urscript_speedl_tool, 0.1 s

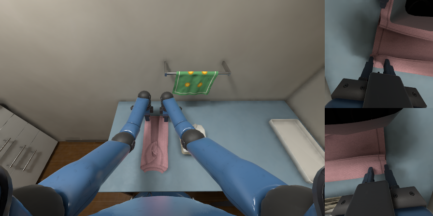R 27 783 524, 0 100 1, 0 -1 100, 32. L -109 783 531, 0 100 0, 0 0 -100, 32. Base. Head 0 52. Camera 801, 0 78 62, 100 0 0

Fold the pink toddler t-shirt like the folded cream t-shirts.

speedl(in_tool([0.001, 0.001, 0.012, 0.00, 0.00, 0.00]), a=5) # right
rq_move(168) # right
speedl(in_tool([0.001, -0.001, 0.011, 0.00, 0.00, 0.00]), a=5) # left
rq_move(169) # left
set_base([0.000, 0.000, 0.00])
set_head([0.00, 0.00])
